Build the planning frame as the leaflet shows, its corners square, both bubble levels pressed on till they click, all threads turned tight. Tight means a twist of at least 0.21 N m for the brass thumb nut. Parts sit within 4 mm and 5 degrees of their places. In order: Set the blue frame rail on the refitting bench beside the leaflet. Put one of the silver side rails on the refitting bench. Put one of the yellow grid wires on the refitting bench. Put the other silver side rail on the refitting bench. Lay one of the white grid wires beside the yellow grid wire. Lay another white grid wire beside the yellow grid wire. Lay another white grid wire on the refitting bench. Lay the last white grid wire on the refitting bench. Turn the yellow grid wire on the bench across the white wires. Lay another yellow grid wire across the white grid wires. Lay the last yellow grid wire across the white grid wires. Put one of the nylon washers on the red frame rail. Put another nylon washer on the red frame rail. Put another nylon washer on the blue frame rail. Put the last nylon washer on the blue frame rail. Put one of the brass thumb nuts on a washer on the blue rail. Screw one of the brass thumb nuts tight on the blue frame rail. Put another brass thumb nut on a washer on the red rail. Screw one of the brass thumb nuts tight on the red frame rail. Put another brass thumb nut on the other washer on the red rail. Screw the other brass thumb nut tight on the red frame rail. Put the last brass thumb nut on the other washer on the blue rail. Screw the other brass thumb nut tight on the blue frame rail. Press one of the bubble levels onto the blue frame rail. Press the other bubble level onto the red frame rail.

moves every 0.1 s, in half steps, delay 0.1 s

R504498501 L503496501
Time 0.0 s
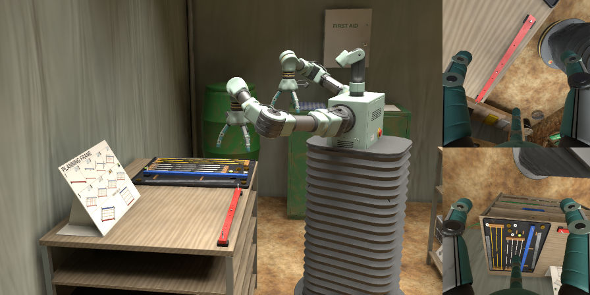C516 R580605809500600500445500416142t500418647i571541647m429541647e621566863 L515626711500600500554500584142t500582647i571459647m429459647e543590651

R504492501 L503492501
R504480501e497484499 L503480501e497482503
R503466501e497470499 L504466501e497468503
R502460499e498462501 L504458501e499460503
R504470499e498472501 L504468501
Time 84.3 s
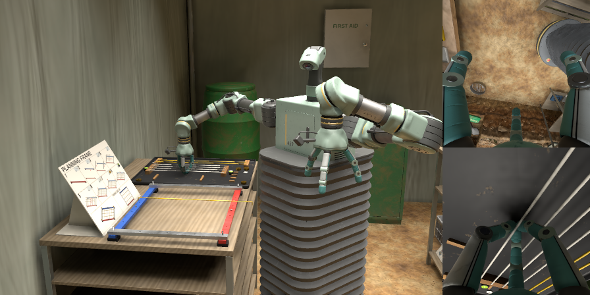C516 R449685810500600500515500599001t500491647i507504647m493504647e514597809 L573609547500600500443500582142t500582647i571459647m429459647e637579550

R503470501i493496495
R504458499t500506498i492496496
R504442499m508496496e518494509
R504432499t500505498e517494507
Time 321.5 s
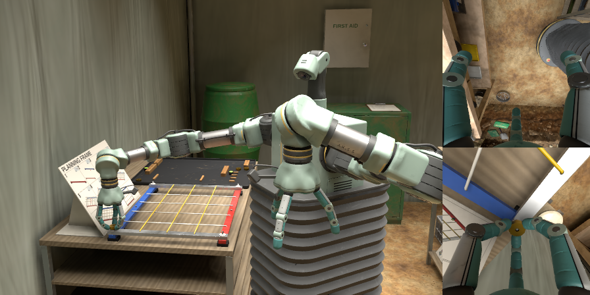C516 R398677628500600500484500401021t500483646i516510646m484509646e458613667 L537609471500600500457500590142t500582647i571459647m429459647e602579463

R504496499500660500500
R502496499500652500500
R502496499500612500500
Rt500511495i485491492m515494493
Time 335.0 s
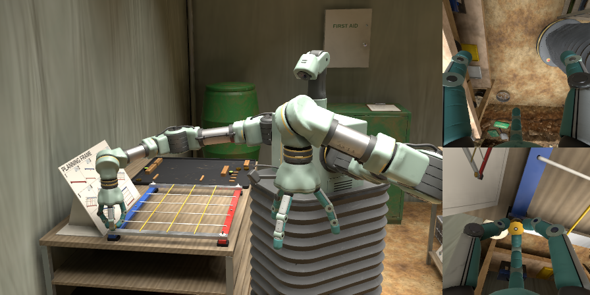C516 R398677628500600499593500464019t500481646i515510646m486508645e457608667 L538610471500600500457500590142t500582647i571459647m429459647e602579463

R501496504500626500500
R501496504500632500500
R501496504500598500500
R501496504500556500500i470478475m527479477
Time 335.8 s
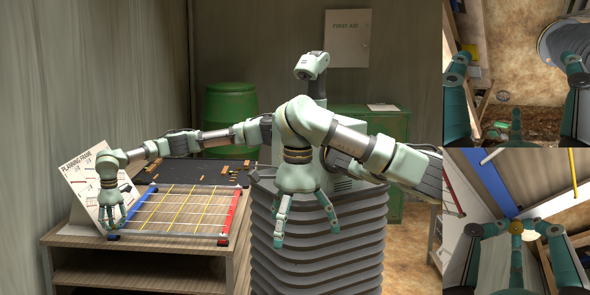C516 R398677628500600500540500408019t500481646i515510646m487508645e458612667 L538610471500600500457500590142t500582647i571459647m429459647e602579464

R502496506500544500500
R502496506500588500500
R502496508500626500500
R502496508500632500500
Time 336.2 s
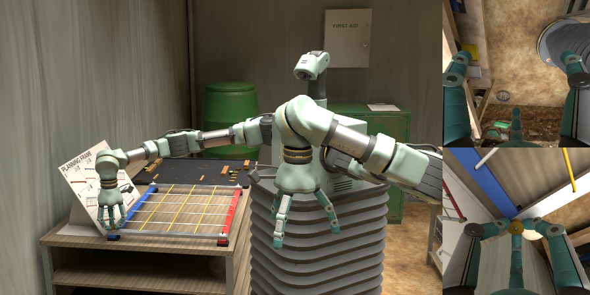C516 R398677628500600500523500403019t500481646i515510646m487508645e458612667 L538610471500600500457500590142t500582647i571459647m429459647e602579464

R504496505500600500500
R504496505500558500500m526478478
hold
Ri467481474m524476478
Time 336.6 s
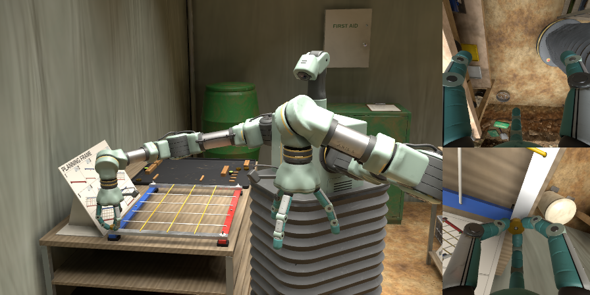C516 R398677628499600500465500406019t500481646i517508646m488509645e458614667 L537610471500600500457500590142t500582647i571459647m429459647e602579464

hold
hold
R506496504500532500500m522475478
R506496506500564500500
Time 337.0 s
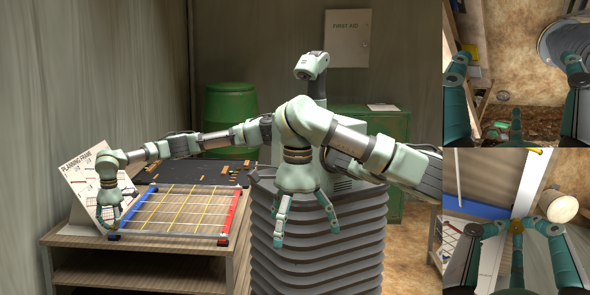C516 R398677628499600500462500408019t500481646i517508646m489510645e458614667 L537610471500600500457500590142t500582647i571459647m429459647e602579463

R506496506500592500500
R506496506500596500500t501529482i466482474m522474478
R506496504500572500500
Rt501529482i465484474m521473478
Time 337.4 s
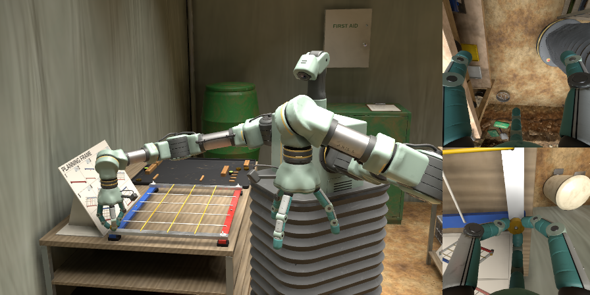C516 R398677629499600500429500429019t500481646i518507646m489510645e458615667 L537610471500600500457500590142t500582647i571459647m429459647e602579464

hold
R507496502499506498500
Rt501529482i464486474m519472478
Rt501529482m519471478
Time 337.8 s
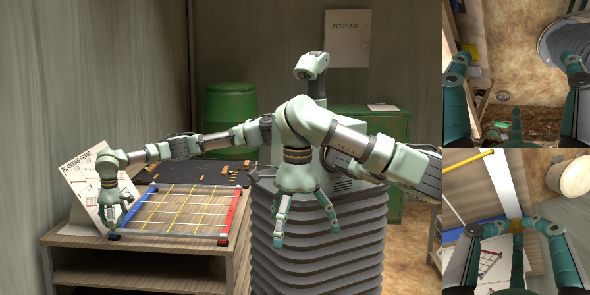C516 R398677629499600501418500442019t500481646i518506646m490510645e458616667 L537610471500600500457500590142t500582647i571459647m429459647e602579464

Rt501529482i463486474
R507496502500514500500t501529482
R507496502500538500500t502529482i463486474m519470478
R507496502500548500500t502529482
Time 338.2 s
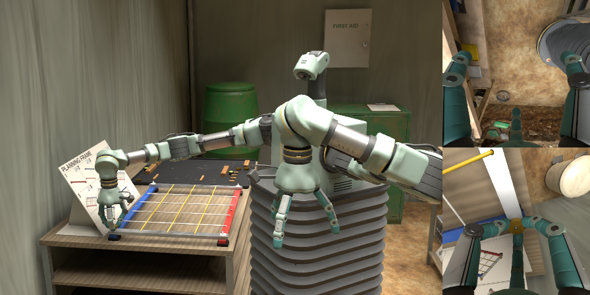C516 R398677629500600500417500444019t500481646i518507646m489510645e458616667 L537610471500600500457500590142t500582647i571459647m429459647e602579464

R507496502500538500500t502529482i464486474m519470478
Rt502529482
Rt502529482i463487474m518469478
Rt502529482i463488474m518468478
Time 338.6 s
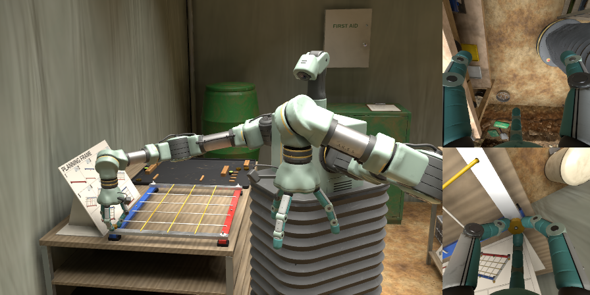C516 R398677629500600501408500461019t500481646i518507646m489510645e458616667 L537610471500600500457500590142t500582647i571459647m429459647e602579464

Rt502529482
R507496502500496500500t502529482
R504496501500464500500t502529482m518467477
R503496501500426500500t502529482i462489474m517467477
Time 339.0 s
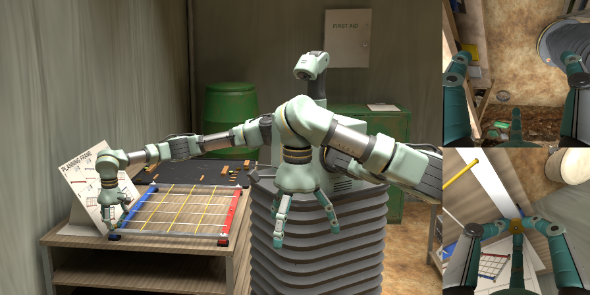C516 R398677629500600501408500460019t500481646i518507646m489510645e458616667 L537610471500600500457500590142t500582647i571459647m429459647e602579464

R500496500499394498500t502529482
R500496500500386500500t502529482i467485475
R501496502500414500500t502529482i473481479m522473478
R501496502t502530482i481478483m526478478
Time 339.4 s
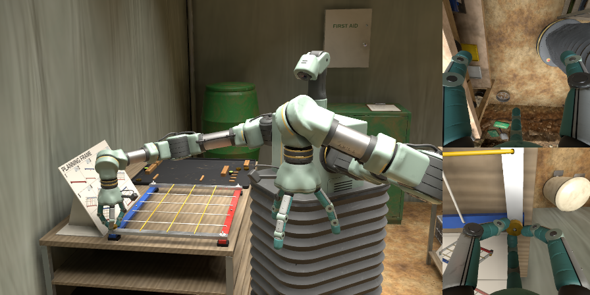C516 R398677628500600500441500419021t500480646i503515642m480501646e458615666 L538610471500600500457500590142t500582647i571459647m429459647e602579464

Rt501530481i489477487m530482478
Rt501530481i492476488m531485478
Rt501530481i493474488m532486478
Rt501531481i494473488
Rt500517492i493488494m517492491
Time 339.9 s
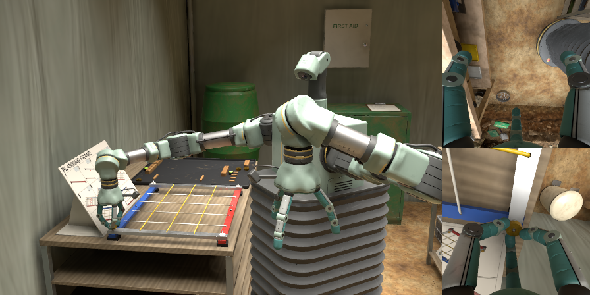C516 R398677628500600500452500412022t500480646i499515641m479499646e458614667 L538610471500600500457500590142t500582647i571459647m429459647e602579463

R500496506t500501500i499500500m500499500
Rt500498500i501501500m499500500
R500496506t500497500i502501500m498500500
R500496506t500497499i503500499m497501499
R502496506t500495500i510502501m496506500
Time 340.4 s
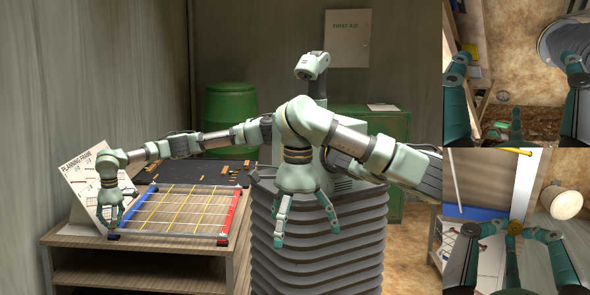C516 R398677629500600500452500412028t500476646i503518642m476500646e458614667 L537610471500600500457500590142t500582647i571459647m429459647e602579464

R504494505500480500500t500497500i517499503m498509500
R505496503500448500500t500499500i519499504m501509501
R505496503500418500500i513496503m502507500
R504498501500400500500i506496502
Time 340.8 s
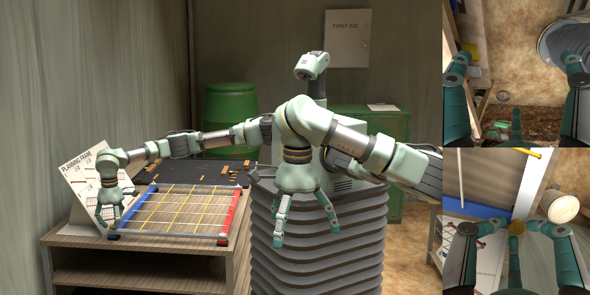C516 R398677629500600500466500406036t500473646i520517645m476510646e458613667 L538609471500600500457500590142t500582647i571459647m429459647e602579464

R503498503500396500500
R503498503500394500500m500501500
R503498503500410500500t500508500i494496500m507497500
R503498501500442500500t500512500i490494500m510495500
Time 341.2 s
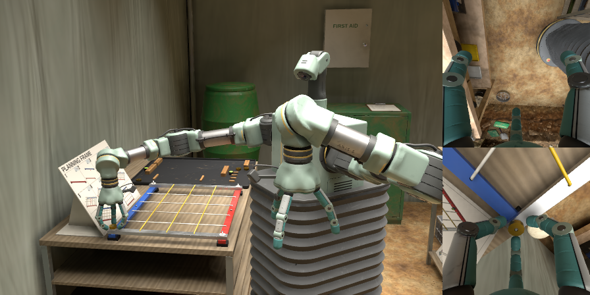C516 R398677629500600500523500403037t500474646i523513647m477512646e458611668 L538610471500600500457500590142t500582647i571459647m429459647e602579464

R503500501t500512500i490494500m510495500
Rt500504497i493496496m507497496
Rt500517489i479488485m524487484
R504502501t500529479i466480469m537479467
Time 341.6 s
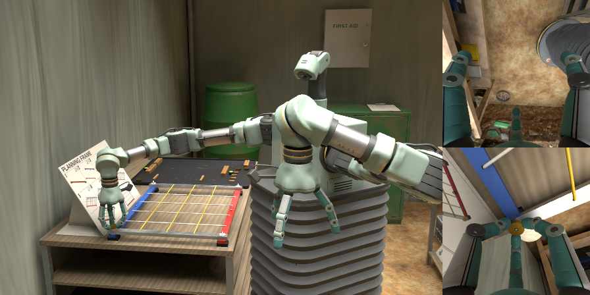C516 R398677630500600500540500408022t500481647i516509646m482510647e458610668 L538609471500600500457500590142t500582647i571459647m429459647e602579463

Rt500527483i469482474m534482472
Rt500523486i472484479m531485478
R504496501500486500500t500526483i469482474m534483473
R504496501500458500500t500529480i465480469m537481468
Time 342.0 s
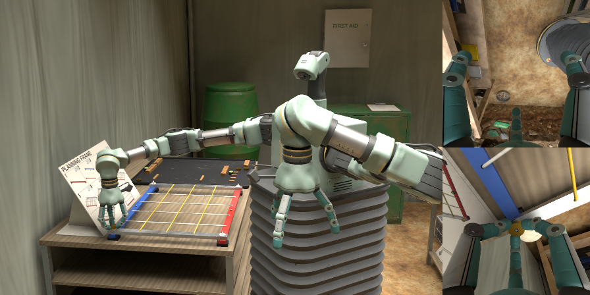C516 R398677629500600500540500408020t500483645i515509645m483508645e458611668 L537609471500600500457500590142t500582647i571459647m429459647e602579463

R504496501500448500500t500532477i463478464m540480463
R504496501500458500500
Rt500531478i466475465m543483463
Ri467474466m544485463
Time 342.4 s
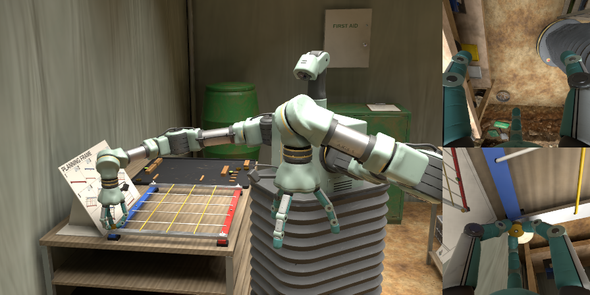C516 R398678630500600500560501420019t500484644i511512644m480504645e458610668 L537609471500600500457500590142t500582647i571459647m429459647e602579464

hold
Ri468472467m545487463
R504494499498496501500
R503494501498472501500
R501494502500450500500i469471466m545488462
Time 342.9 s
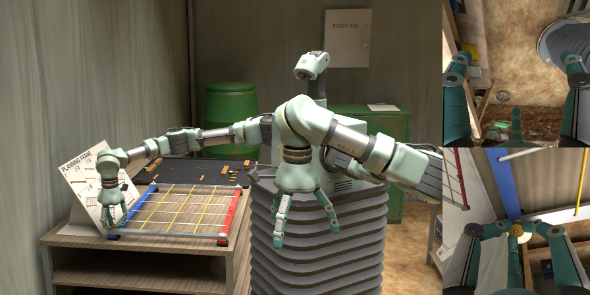C516 R398678630500600500562500422019t500484644i512512644m481504645e458610668 L537609471500600500457500590142t500582647i571459647m429459647e602579464

R501494502500450500500
Rt499530479i470469466m546490462
R503494501t499529479i471467465m547492463
hold
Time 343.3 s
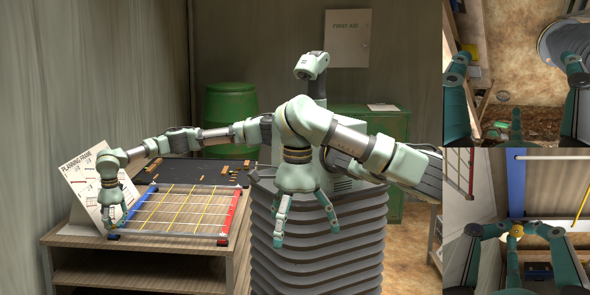C516 R398678630500600500578500438019t500485644i510515644m480502644e457609668 L537609471500600500457500590142t500582647i571459647m429459647e602579464

Rt499529479i472464464m547493463
Rt499529480m548494463
Rt499529480i472463464
Rt499529480i472463463m548495463
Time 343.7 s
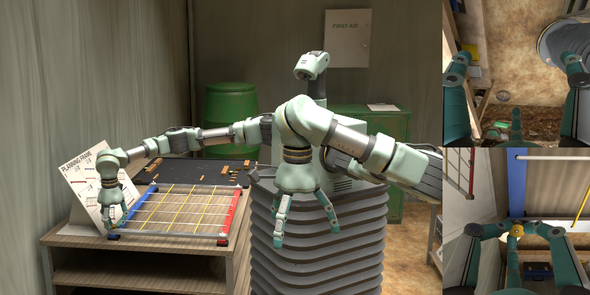C516 R398678630500600500578500438019t500485643i510515644m480502644e457609668 L537609471500600500457500590142t500582647i571459647m429459647e602579464

R504492499t498529480i473463464m548495463
Rt498529480m548495463
Rt498529480m545491463
Rt499529480i459477464m534484469
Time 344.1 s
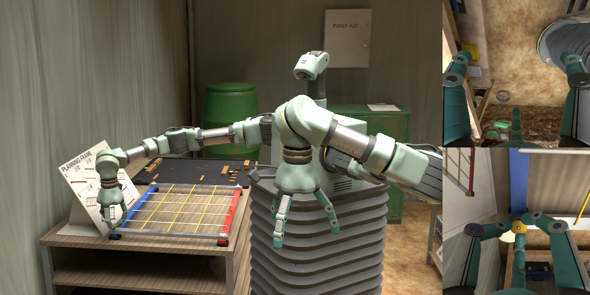C516 R398677629500600500579500438022t500487643i527495643m501516639e457609668 L537610471500600500457500590142t500582647i571459647m429459647e602579464

Rt500517487i463503477m511469481
Rt500505501i476507490m498481502
Ri475506488
Rt500478516i508523513m469501522
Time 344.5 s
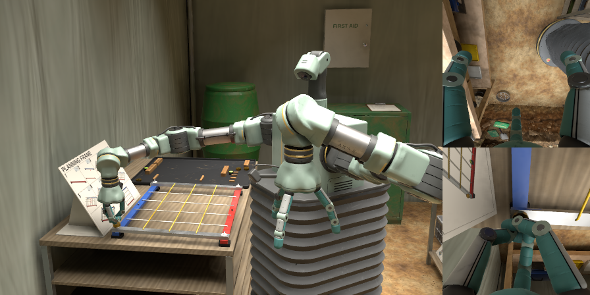C516 R398677630499600500579500439019t500511631i505482635m521508626e457609669 L538609471500600500457500590142t500582647i571459647m429459647e602579463

R501498502
hold
R507500502t500487506
Ri501518505m482502509
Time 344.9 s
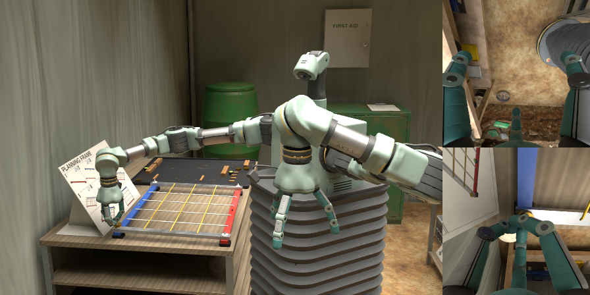C516 R397676630499600500579501439004t500495643i512489642m504507639e457609668 L537610471500600500457500590142t500582647i571459647m429459647e602579464

Rt500492504i502520506m480502510
Rt500494502i504523506m478503511
Rt500493503i504526507m475503512
Ri505528507m472503512
